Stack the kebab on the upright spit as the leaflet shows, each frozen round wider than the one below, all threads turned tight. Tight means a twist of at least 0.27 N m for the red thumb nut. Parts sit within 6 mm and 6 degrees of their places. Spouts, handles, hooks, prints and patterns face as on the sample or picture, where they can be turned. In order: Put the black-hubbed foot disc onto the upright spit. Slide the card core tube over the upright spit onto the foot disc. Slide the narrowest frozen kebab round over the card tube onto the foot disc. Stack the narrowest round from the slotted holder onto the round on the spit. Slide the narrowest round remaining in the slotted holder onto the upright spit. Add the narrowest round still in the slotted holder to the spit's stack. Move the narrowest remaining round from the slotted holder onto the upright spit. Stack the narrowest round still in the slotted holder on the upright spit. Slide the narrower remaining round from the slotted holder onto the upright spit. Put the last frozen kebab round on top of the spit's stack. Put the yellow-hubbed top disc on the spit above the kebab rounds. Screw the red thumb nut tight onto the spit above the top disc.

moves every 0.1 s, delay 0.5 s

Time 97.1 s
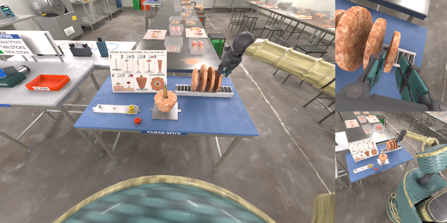C547 R583601430502588547600500494033e654563308 E506547

R499505503
hold
hold
hold
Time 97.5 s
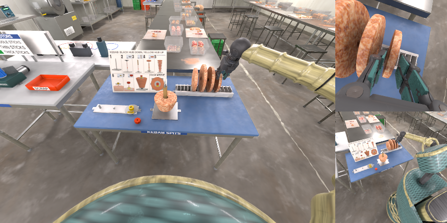C547 R583609433502589546600500494033e653566310 E506547

R500500500500500499467
hold
hold
hold
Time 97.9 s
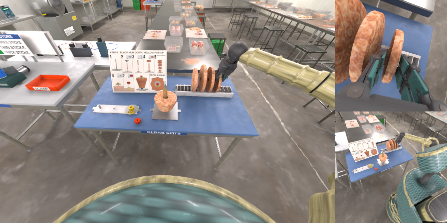C547 R583612435502588547600500495033e652568311 E506547

hold
hold
hold
hold
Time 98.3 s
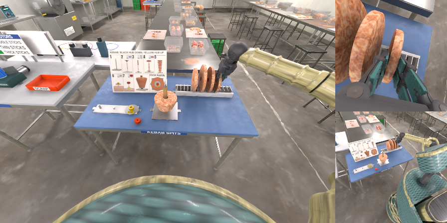C547 R583612435503588547600499495020e652568311 E506547

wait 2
R500498500
R500489500
R500480499500500501500
R502475493499500504500
R507474485498500508500
R513469474496499513500
R515464466495498516500
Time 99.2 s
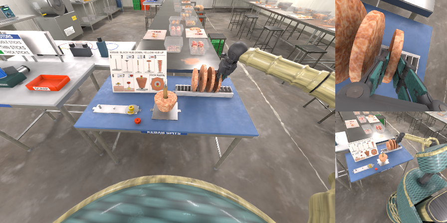C547 R583612435503589546600499495020e652568311 E506547

R511459463496498518500e523501466
R505457463497497518500e521504467
R496458465497497519500
R486461468498497520500
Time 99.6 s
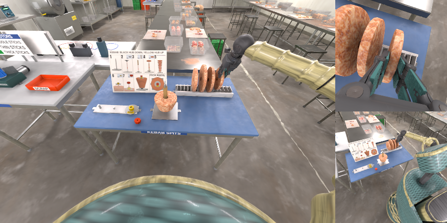C547 R585604432497590544600506495020e654565308 E506547

R474467473499497520500
R466472477499497520500
R458479482499497520500
R451485485499497520500
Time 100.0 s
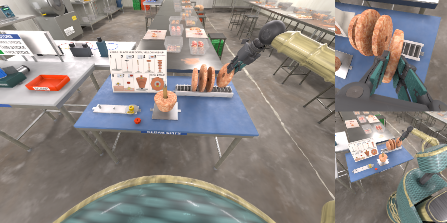C547 R589588417473589538595530497020e664565295 E506547

R445491487499497519500e498516506
R442497489499497519500
R442503491499497519500
R442508492499497519500
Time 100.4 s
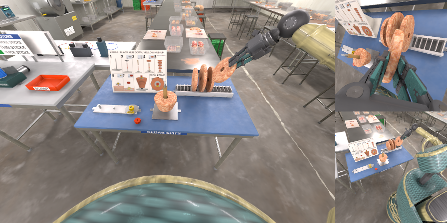C547 R580574405447578533583556500020e668566287 E506547

R443511493499497519500
R444515493499498519500e489533516
R446518492499498520500
R449521492498498521500
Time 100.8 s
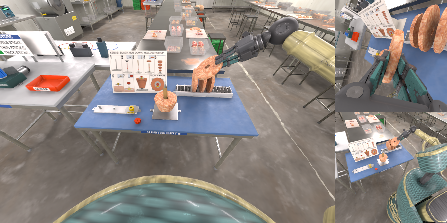C547 R558571399426561529564577502020e667572290 E506547

R453521492498498520500
R458523492498499519500
R468521493499499515500
R479517495499500510500
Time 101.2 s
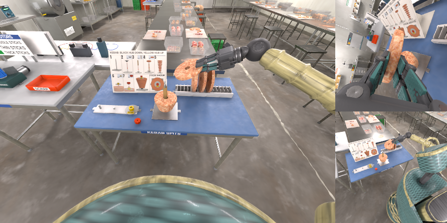C547 R534575396412540525541591502020e663582296 E506547

R489509497499500505500
hold
hold
hold
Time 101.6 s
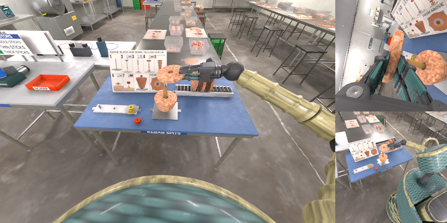C547 R514584393403514522514599500020e657600301 E506547

R500508498
R499517497500500502500
R499524498
R500526500
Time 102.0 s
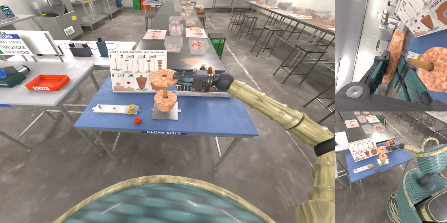C547 R508588392403506522505600499020e654609302 E506547

R500524500
R499522499
R499526499
R499531500
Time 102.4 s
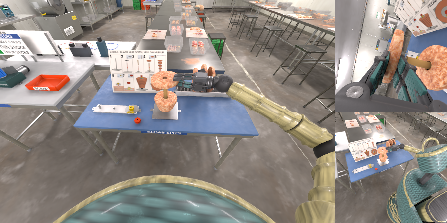C547 R508592391403505522505600499020e654612301 E506547

R500527500
R500517500
R499508499
hold
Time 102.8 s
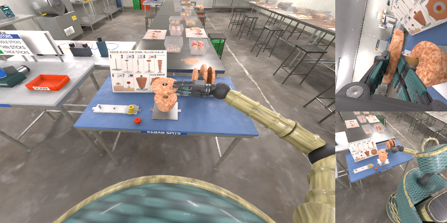C547 R508603391402505522504600499020e652619299 E506547

hold
R500498500
hold
hold
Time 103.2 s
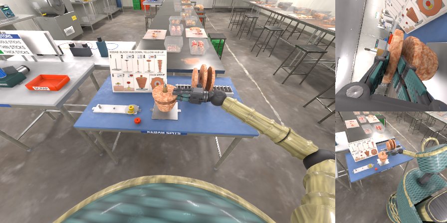C547 R508614391402505521504600499020e651626296 E506547

R500499500
hold
hold
hold
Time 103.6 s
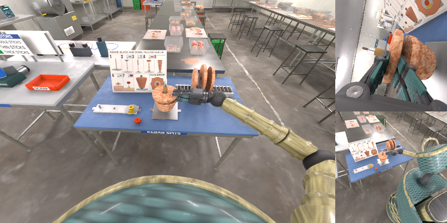C547 R508615391402505522505600499020e651626296 E506547

R500499500501500500513
hold
hold
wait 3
R503500499
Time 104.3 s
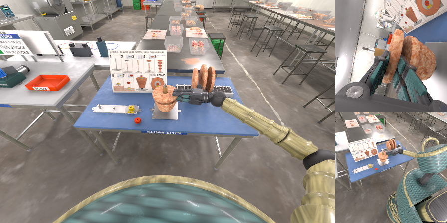C547 R508615391403505522505600499024e651626296 E506547

R508500497
R512501497
R513502497
R512504497
R512507497
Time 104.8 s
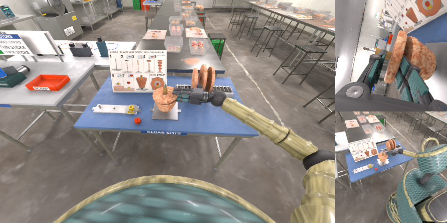C547 R508615391402505522505600499033e651626296 E506547

R513508498499500498500
R512502499500502496500
R508498502500504491500e511478499
R504495507500505486500e509470507
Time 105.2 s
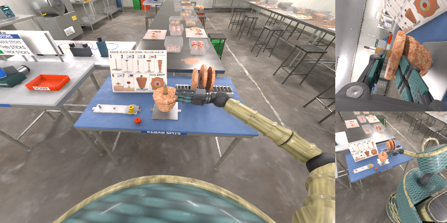C547 R513615390403505522505600500033e653627293 E506547

R502493513500506483500e507462515
R502492515501506483500
R503490516501505483500
R505488519500504482500
